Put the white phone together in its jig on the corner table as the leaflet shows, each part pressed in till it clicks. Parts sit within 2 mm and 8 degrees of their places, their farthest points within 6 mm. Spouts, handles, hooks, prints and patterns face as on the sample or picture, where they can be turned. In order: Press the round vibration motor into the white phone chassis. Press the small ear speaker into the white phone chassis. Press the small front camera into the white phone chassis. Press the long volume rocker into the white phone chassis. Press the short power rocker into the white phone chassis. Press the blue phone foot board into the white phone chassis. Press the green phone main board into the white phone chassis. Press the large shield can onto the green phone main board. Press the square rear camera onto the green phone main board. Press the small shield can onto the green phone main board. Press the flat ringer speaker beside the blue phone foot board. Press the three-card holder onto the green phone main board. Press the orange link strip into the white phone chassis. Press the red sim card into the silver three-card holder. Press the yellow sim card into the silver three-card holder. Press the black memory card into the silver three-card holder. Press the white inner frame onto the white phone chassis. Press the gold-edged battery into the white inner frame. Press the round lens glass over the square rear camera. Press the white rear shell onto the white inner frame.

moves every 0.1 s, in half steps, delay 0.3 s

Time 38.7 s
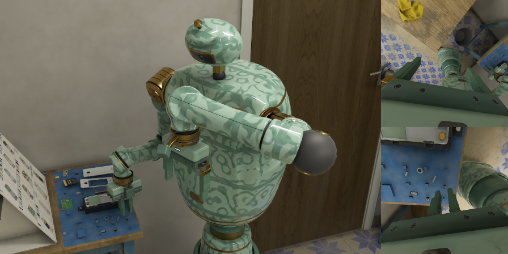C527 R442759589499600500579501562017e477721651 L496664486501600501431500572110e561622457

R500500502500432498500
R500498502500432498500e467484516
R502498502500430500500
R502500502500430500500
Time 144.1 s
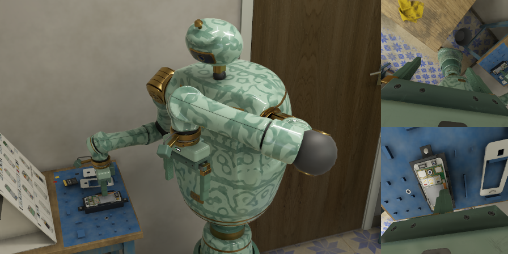C527 R417761619499600500466500594000e475713664 L497664486501600501431500572110e561622457

R500522500
R500532500
R500532500
R500530502
R500516500
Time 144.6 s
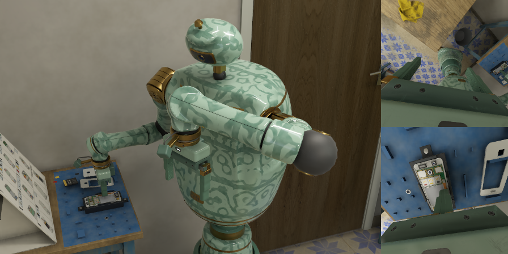C527 R417761619499600500466500594000e475713664 L497664486501600501431500572110e561621457

R500504500
R500502500
hold
hold
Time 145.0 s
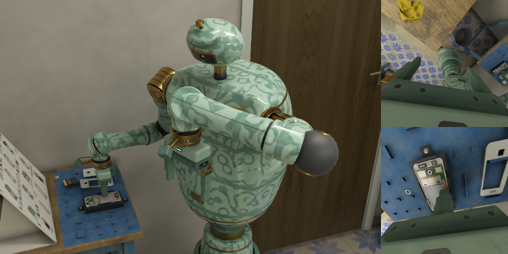C527 R417761619499600500466499594000e475713664 L497664486501600501431500572110e561622457

hold
R491490505
R478480512498502500500
R450482528498508500500e469494503
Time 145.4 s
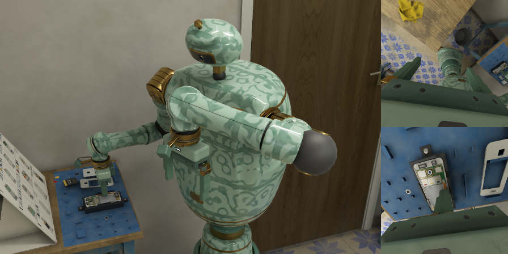C527 R417761619499600500466500594000e474713664 L497664486501600501431500572110e561622457

R425492544500512500500e458496497
R409498553500514500500e446494494
R405498554500516500500e443492492
R405498554500516502500e441492488
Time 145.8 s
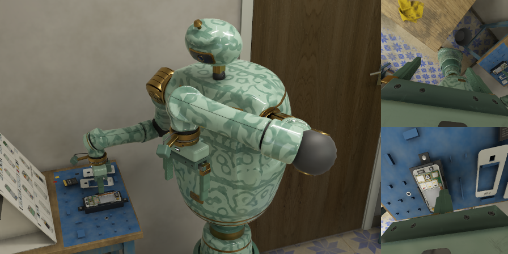C527 R412758622500600499468501595000e471711665 L497664486501600501431500572110e561622457

R405498554502516502500e440490485
R407500555502518502500e434488484
R405498554502518502500e432484482
R405500554502516502500e429478477
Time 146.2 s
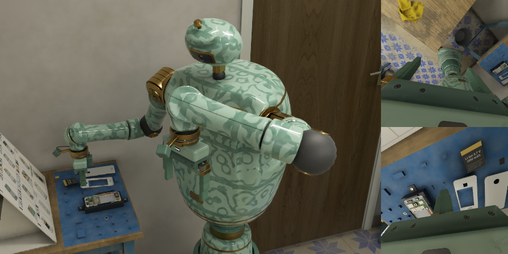C527 R392758633500600499479501598000e459710663 L496664486501600501431500572110e561621457

R408500551502514502500e425472475
R421504547502512502500e432470474
R434510539502510502500e442472473
R457514525502508502500
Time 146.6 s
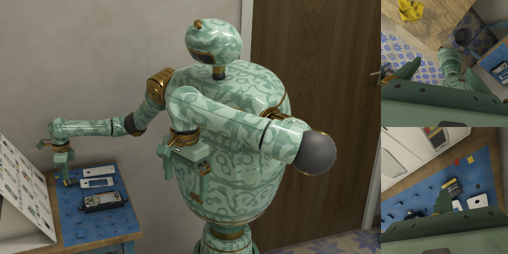C527 R372758644500600499491501600000e444706660 L496664486501600501431500572110e561622457

R475516514
R491510506
hold
R500500502
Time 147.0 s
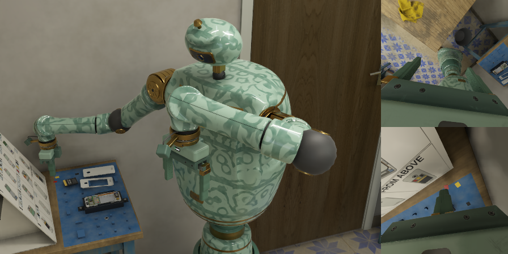C527 R358759653499600500499500600000e432701654 L496664486501600501431500572110e561621457

R500500500500500500500
R500500500
hold
hold
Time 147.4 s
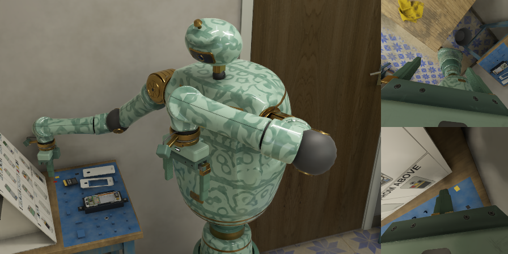C527 R357760654499600500500500600000e430700653 L496664486501600501431500572110e561621457

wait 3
R502514500
R502528500
R500530500
R500524500
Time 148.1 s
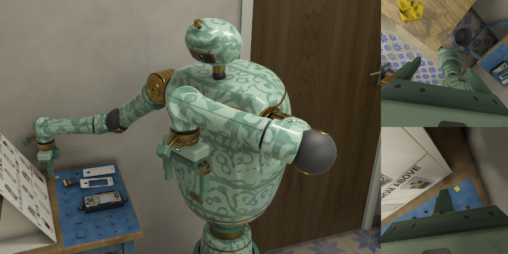C527 R357761654499600500500500600000e430700653 L496664486501600501431500572110e561621457

R500516500
R500510500
R500508500
R502510500
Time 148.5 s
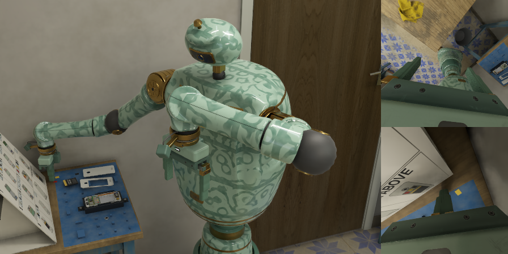C527 R357766654499600500500500600000e430701651 L496664486501600501431500572110e561621457

R507510497
R512510490
R519510483
R522512478500498500500
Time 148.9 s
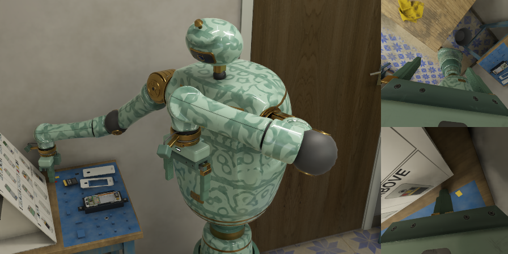C527 R357767654498600500500500600000e429700651 L497664486501600501431500572110e561621457

R521512473500494498500
R520512467498492498500
R517512464498490498500
R517512464498490498500
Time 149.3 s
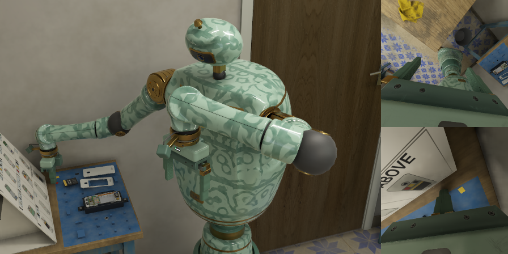C527 R359767651498600501499499600000e432703652 L497664486501600501431500572110e561621457

R517512462498490500500
R517512464498490500500
R517512464498490498500
R517512464498490498500
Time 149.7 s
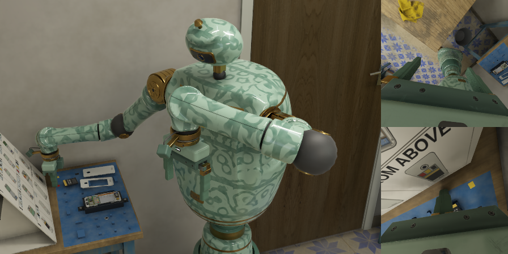C527 R362767645498600501492499600000e435705652 L497664486501600501431500572110e561621457

R517512464498490500500
R517512464498490500500
R518512465498490498500
R517512462498490498500
